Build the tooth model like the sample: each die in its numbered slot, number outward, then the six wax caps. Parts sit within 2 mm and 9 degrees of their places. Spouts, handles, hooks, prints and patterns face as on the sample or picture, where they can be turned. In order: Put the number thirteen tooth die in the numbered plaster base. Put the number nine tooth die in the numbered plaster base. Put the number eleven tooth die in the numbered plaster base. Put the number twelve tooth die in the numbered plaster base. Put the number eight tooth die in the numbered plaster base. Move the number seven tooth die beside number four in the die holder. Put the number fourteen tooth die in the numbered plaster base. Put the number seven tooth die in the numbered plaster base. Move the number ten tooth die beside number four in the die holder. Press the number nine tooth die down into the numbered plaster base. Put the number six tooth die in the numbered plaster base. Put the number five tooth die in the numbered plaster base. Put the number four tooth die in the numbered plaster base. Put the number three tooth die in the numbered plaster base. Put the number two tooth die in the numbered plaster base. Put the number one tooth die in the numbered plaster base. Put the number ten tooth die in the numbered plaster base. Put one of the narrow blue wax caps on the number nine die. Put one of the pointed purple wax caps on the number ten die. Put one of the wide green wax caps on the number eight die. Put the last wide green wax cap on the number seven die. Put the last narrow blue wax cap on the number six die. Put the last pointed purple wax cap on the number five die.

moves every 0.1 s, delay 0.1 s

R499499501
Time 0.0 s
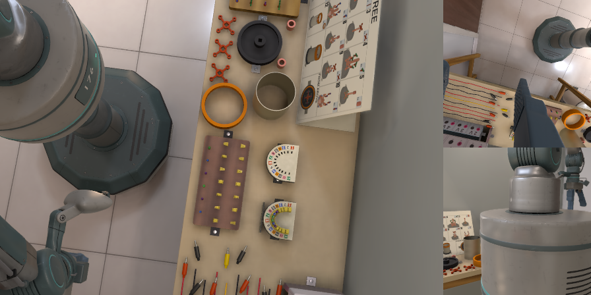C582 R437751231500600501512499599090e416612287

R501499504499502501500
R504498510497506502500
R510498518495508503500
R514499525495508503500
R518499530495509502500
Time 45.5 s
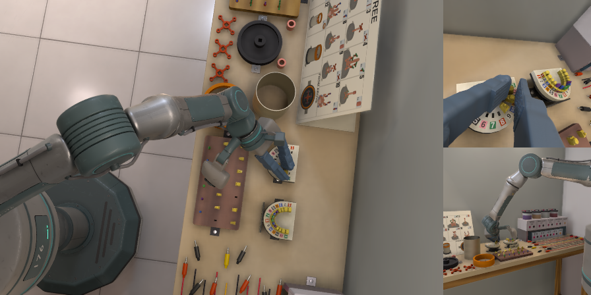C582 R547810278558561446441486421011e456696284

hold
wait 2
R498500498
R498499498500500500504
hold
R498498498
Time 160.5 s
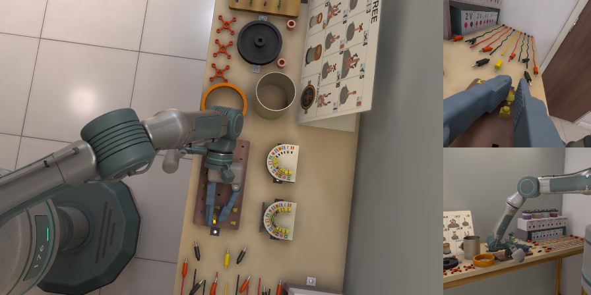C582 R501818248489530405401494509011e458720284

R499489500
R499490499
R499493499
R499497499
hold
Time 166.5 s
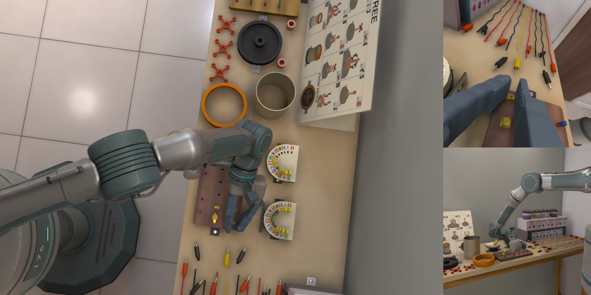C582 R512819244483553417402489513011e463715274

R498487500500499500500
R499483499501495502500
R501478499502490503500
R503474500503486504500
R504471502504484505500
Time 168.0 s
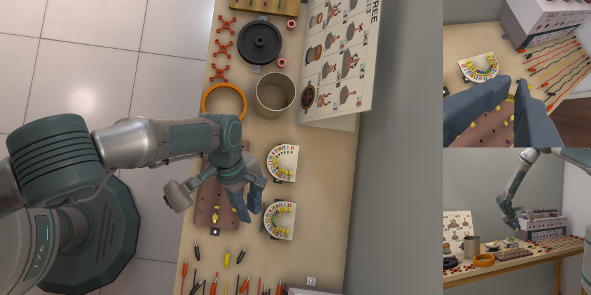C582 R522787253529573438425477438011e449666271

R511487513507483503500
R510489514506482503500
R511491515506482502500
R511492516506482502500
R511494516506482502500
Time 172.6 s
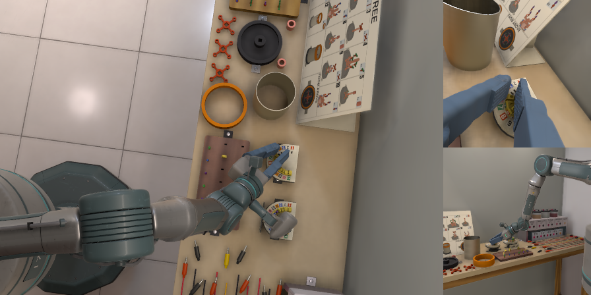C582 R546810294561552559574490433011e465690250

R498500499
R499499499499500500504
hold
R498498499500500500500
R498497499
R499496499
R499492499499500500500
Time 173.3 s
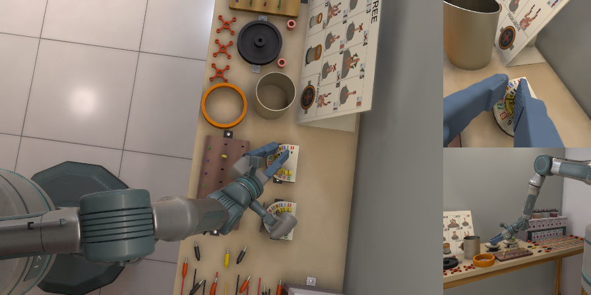C582 R546810293561553559574490433015e465690250

R499489499
R500488499497499501500
R501490497495498501500
R504493494495499501500
R505497492496499501500
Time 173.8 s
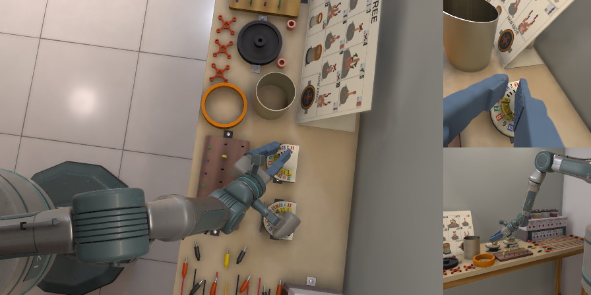C582 R546806293560556557575487435015e463685250

R504499494497499501500
R501501497
R499503499
R498504500
R497506500
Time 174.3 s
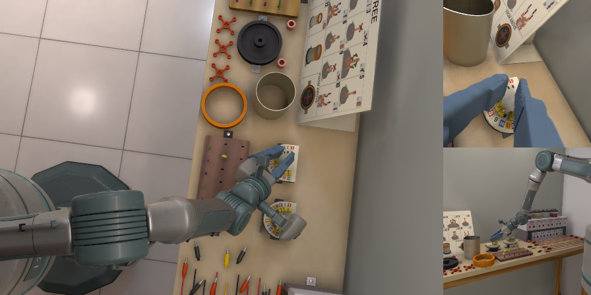C582 R548807291558559556576485436015e463685249

R497508500
R498508500
R497508500
R497508500
R497508500
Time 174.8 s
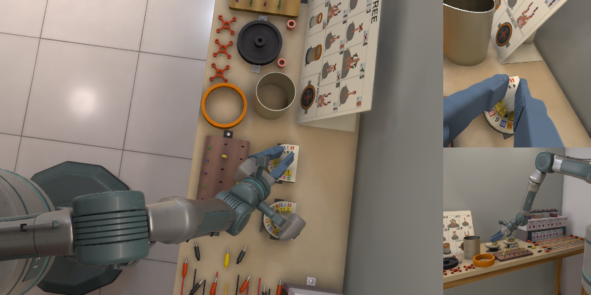C582 R548808291559559556576486436014e464687249

hold
hold
R498504499
R499501499
R499498499
R498496499
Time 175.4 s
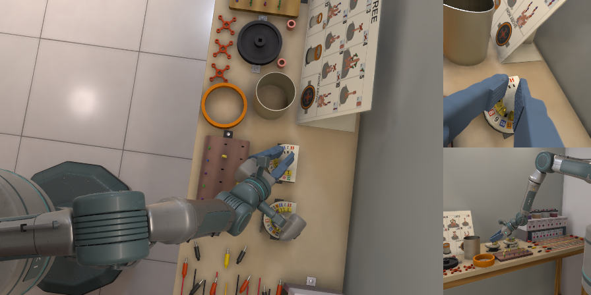C582 R549808291558559556576486436015e464687249

R493491499499494499500
R486488499499488499500
R476490496499485500500
R466495494499483500500
R458502493499482500500
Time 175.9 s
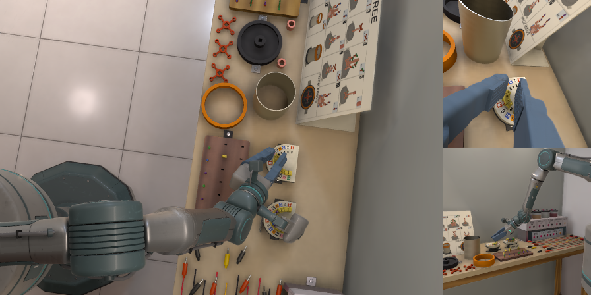C582 R541804290548560564586484451015e463683245

R456508493499482500500
R460514494499482500500
R468518495499483500500
R479518497500487500500
R488515498500490500500
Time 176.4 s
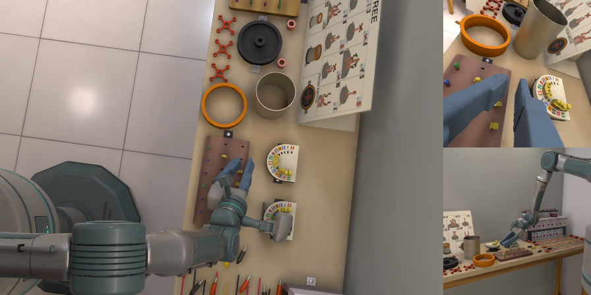C582 R522811287526561574596483480015e464684238

R494509500
R498502500
R499499500500500500500
hold
hold
R499502500
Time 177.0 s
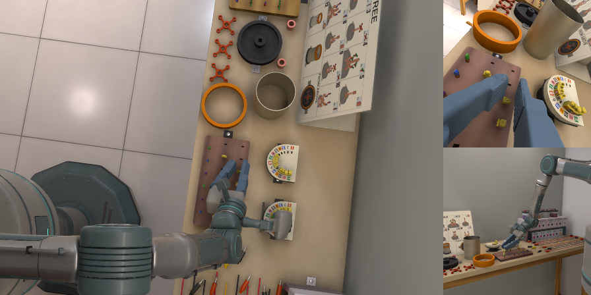C582 R520815286521561576598483487015e465689237

R499506500
R499508500
R499506500
R498504500
R498503500
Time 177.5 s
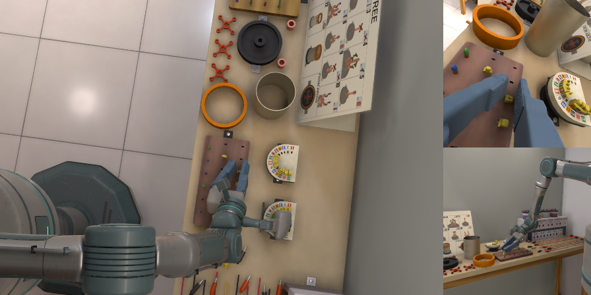C582 R520818287521561576598483487015e466692237

hold
hold
R498499499500500500494
hold
hold
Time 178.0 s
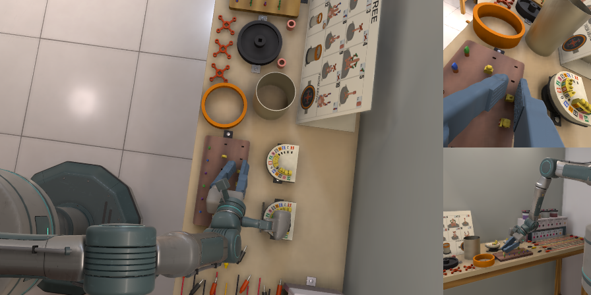C582 R520819286521561576598483486015e466692237

R499500500
hold
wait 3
R499497500
R499495500
R499491500
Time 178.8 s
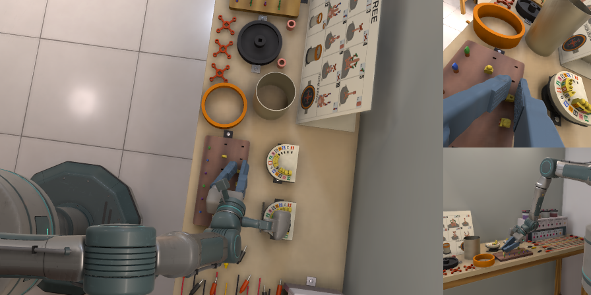C582 R520819286521561576598483486011e466692237

R498488499
R499483499500502500500
R501479500500505500500
R503472501500508500500
R507466502500511500500
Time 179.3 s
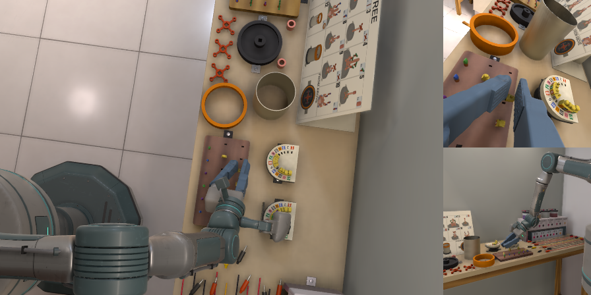C582 R521811286525561575597483481011e464686237

R514462503500514500500
R519462505500516500500
R524468507501518500500
R527477508501518500500
R529488508500518500500
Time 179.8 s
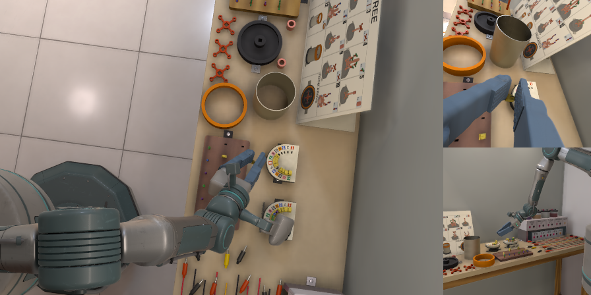C582 R531793289545561565587484454011e457670243

R529497508500519500500
R526507508500519500500
R522516506500518500500
R517524503500517500500
R511528501500515500500
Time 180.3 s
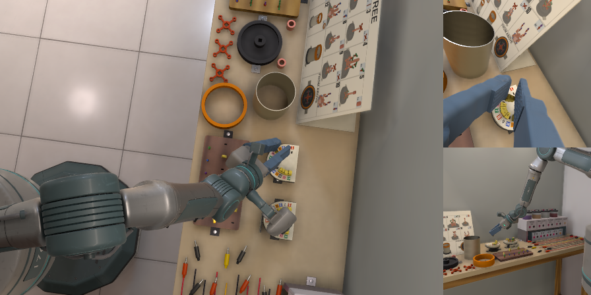C582 R545796294564562546567485428011e457672254

R505524500500512500500
R501518498500508499500
R500509498500504499500
hold
hold
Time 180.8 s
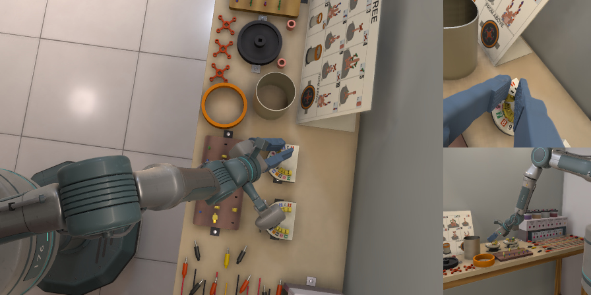C582 R548806294570562535555485418011e460681260

hold
R499501499500501500500
R499505499
R499505500499501500500
R499503499
R498501499
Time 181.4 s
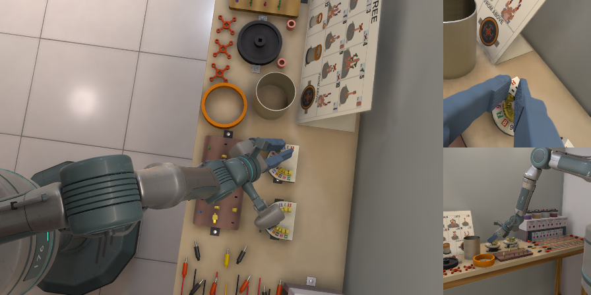C582 R548808294571562534554484417011e460683261

R498501499
R499501499
R499502500
R498503499
R498503499
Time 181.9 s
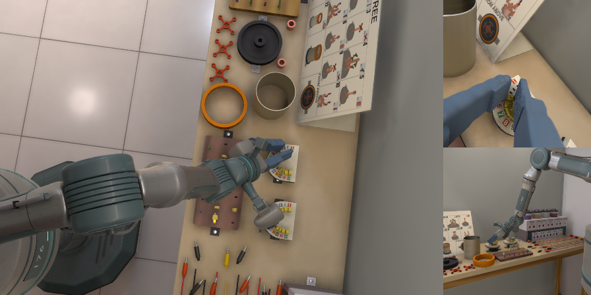C582 R548810294571562534554484417011e461684261

R498502500
hold
hold
R498500499
R498499499500500500504
hold
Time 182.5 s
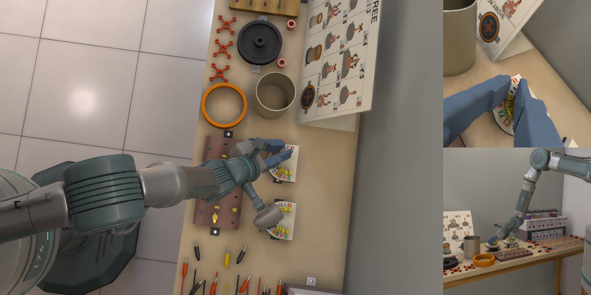C582 R548811294571562534554484417011e461685261

hold
R499497499
R499496499
R499492499
R499489498501499499500
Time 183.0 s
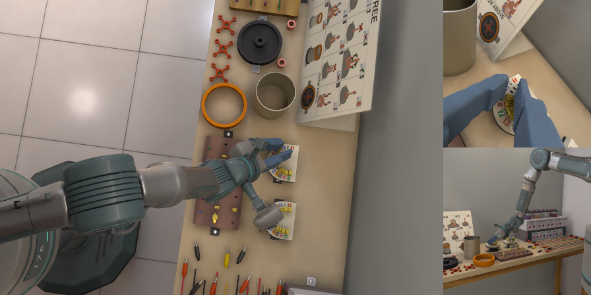C582 R548810293571562534554484417015e461685261

R500488498502499499500
R500490496502499499500
R501493493502499499500
R503496490501499499500
R503499492501499499500
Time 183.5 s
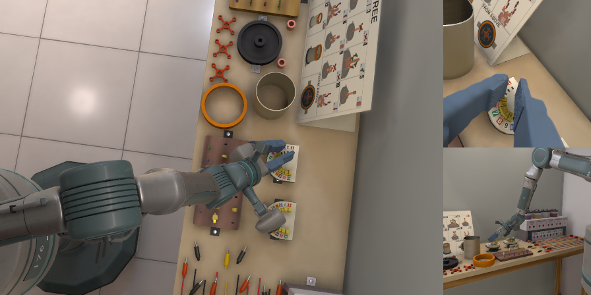C582 R549806291571560537555485418015e460682259

R501501496
R499503499
R498504500
R497506500
R498506500
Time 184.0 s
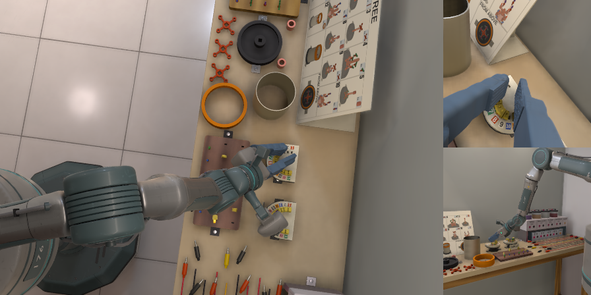C582 R550807290571559538555485418015e461683257

R498508500
R497508500
R497508500
hold
hold
R497504499
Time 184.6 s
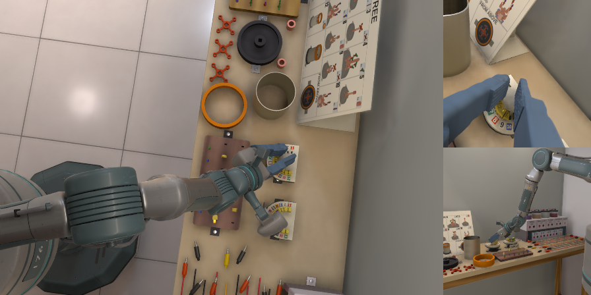C582 R550808290572558538555486418014e462685257

R498501499
R498498499
R498496499499501501500
R498495498501503505500
R498494497503506509500
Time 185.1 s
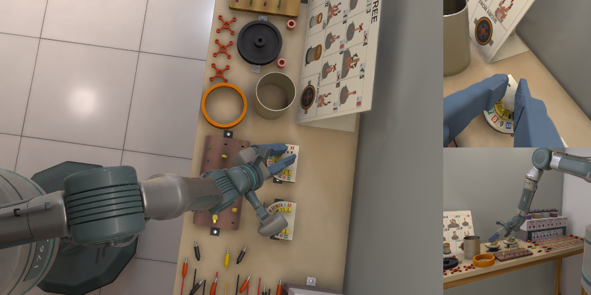C582 R550807290571560537555487417015e461683257

R497494495504509513500
R496494495504510514500
R494495493502511514500
R492497492501512514500
R491496492500514513500
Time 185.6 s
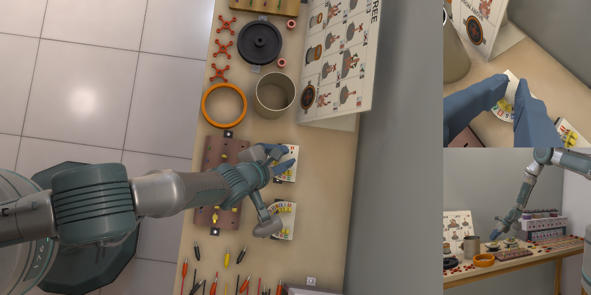C582 R548806288560574529540503408015e459677257

R490497491499514512500
R488497490499514511500
R486498489498515510500
R484498489497516509500
R483498489496516508500
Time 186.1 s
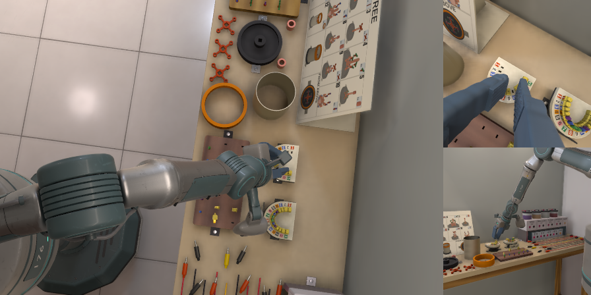C582 R543805282549586512512507401015e456672260

R482499488495517507500
R482500486495517506500
R482500486495517505500
R482499486495517505500
R482499486494517504500
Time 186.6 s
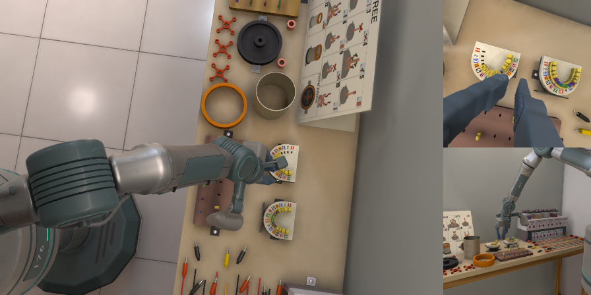C582 R535805276539592490481497402015e453670264

R482499486493517503500
R481500486492517502500
R481500486492517501500
R481500487492517500500
R481501487492516500500
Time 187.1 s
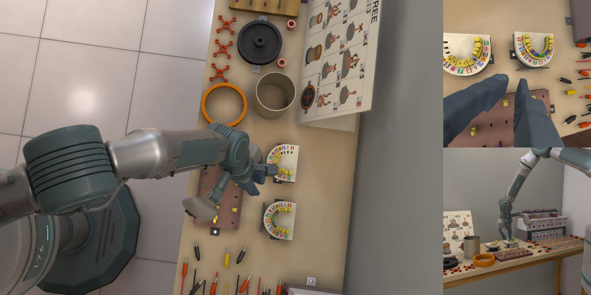C582 R526805268528590467451484414015e452671268

R482501486492516500500
R482501487492516499500
R482501488491516498500
R482502488491516497500
R483502489491516497500
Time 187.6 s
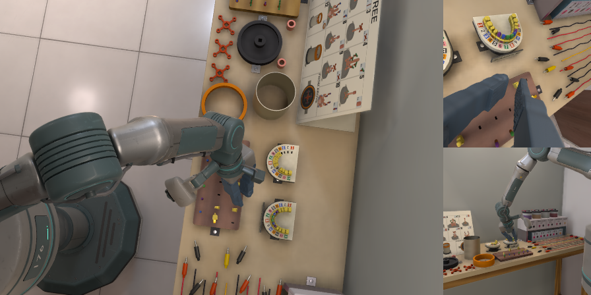C582 R516806261517583446428474436015e453675273

R484502490491516497500
R484503490491515496500
R484504490491515495500
R485504492491515495500
R487505493491515495500
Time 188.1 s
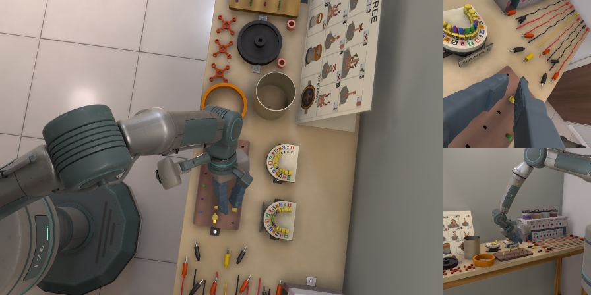C582 R508809256505571430411472465015e455683278

R488505494492516495500
R489506495492516495500
R490506495493515494500
R491507497493515494500
R493506498494515494500
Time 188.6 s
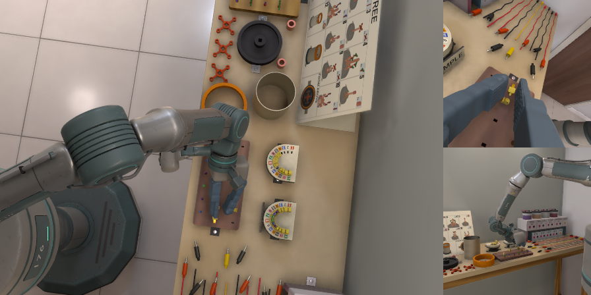C582 R503812254490561421402479497015e457695280

R495506499495513495500
R497503499497508497500
hold
hold
R499503499
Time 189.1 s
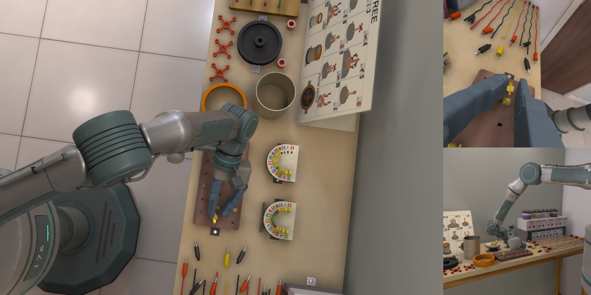C582 R502815254480556420402485514015e459704280

R499507499
R499508499
R500506499
R499504499
R499503499
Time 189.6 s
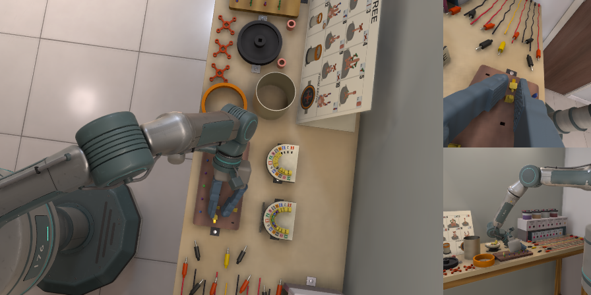C582 R502818254480556420402485513015e460707280

hold
hold
R499499499501500500494
hold
hold
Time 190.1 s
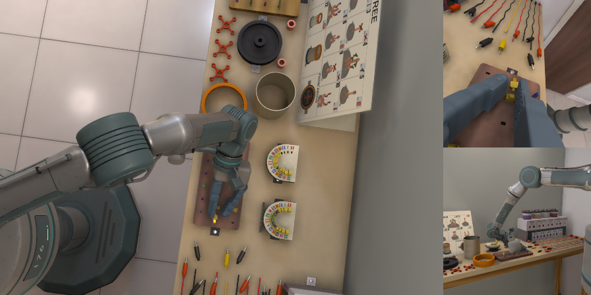C582 R502819253480557420402485513015e460708280

R499500499
hold
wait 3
R499497499
R499495499
R499491499
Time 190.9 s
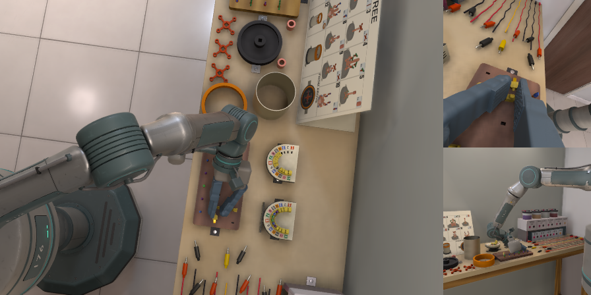C582 R502819254480557420402485513011e460708280

R498487499500499499500
R499483499500496500500
R501478500500492500500
R503472501500488500500
R505466502500485500500
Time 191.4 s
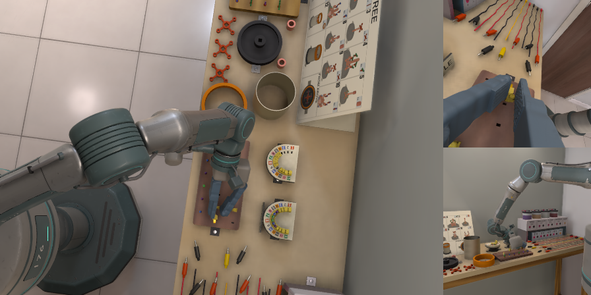C582 R502812253486557419401485507011e458700280

R508465503500483500500
R510465505500482500500
R512468507499482500500
R514470509499482500500
R515473510500482500500
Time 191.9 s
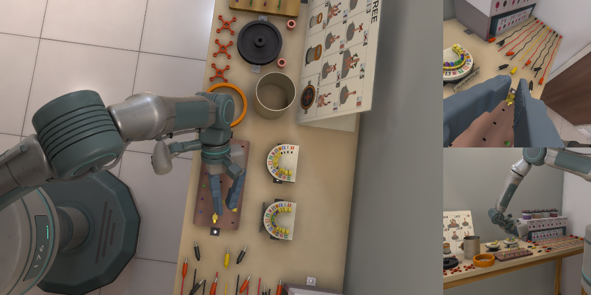C582 R507795256512557419404485476011e451680282

R516475511500481500500
R518478512500482500500
R519481514500482500500
R520484515500482499500
R520487515500481499500
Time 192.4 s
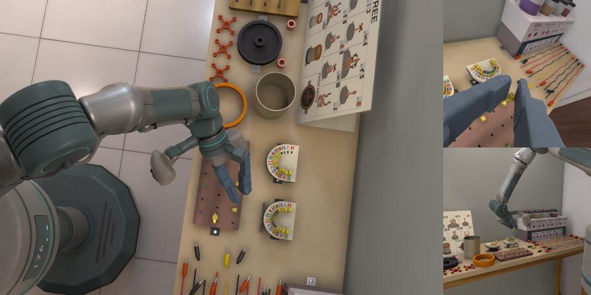C582 R517783263538557428418484444011e444668282

R520489516500481500500
R520492516500482500500
R520495516500482499500
R520498516500481500500
R520500517500481500500
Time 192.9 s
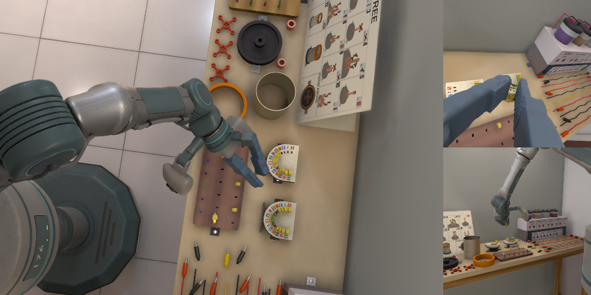C582 R529778273561557445442485420011e442663281

R520502517500481500500
R518506516500481500500
R517509515501481499500
R517512515501481499500
R516514514500481500500
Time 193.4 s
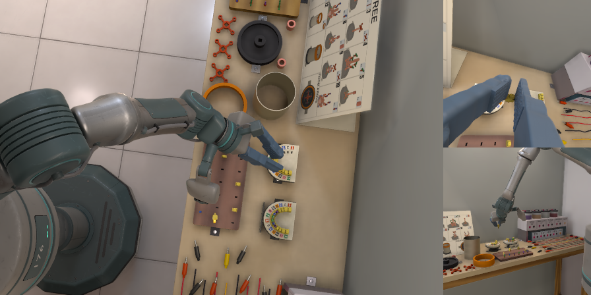C582 R539781282576557470474484405011e444664278

R514516513500481500500
R512519512501482500500
R511522511501482499500
R509526510500481499500
R506528508500481500500
